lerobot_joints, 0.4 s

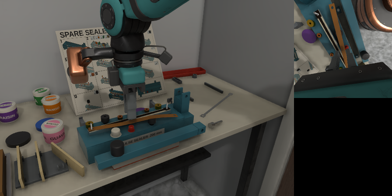R joints -26 -5 122 -1 62 -66, 516 221 99, 0 -1 -100, -100 -3 0, 21. Camera 33 313 379, 86 -24 -45, -27 -96 0
{"j1.pos": -26.1, "j2.pos": -4.7, "j3.pos": 122.2, "j4.pos": -0.6, "j5.pos": 62.5, "j6.pos": -65.5, "grip.pos": 19}

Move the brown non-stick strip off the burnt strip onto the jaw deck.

{"j1.pos": -26.1, "j2.pos": -4.5, "j3.pos": 122.3, "j4.pos": -0.3, "j5.pos": 62.1, "j6.pos": -65.6, "grip.pos": 19}
